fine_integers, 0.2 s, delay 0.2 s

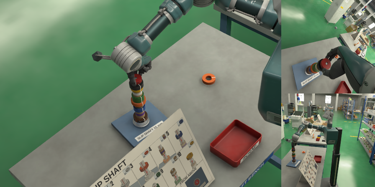R 556 36 261, 0 -1 -100, 26 -97 1, 35, tips 16 23 124, 24 73 125, 6 72 125, -10 40 65, -21 39 58. Base. Camera -86 976 1396, 38 -57 -73, -87 -48 -8
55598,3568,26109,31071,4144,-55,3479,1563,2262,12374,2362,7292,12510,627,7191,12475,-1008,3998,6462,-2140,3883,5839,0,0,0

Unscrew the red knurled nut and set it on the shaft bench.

55655,3548,26044,30482,7398,-55,1758,1964,6365,10665,2110,4833,11808,499,5121,11647,-1004,3992,6040,-2023,3984,5418,-3,7,-3
